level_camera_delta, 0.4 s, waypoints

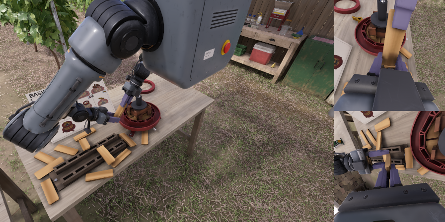R -186 592 749, -44 81 -39, 57 59 58, 11. L -233 659 712, 60 59 54, 67 1 -74, 39. Base. Camera 1610, 5 63 77, 100 -8 0

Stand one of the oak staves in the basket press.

R500500500500500500489 L500500500500500500523 B500500500
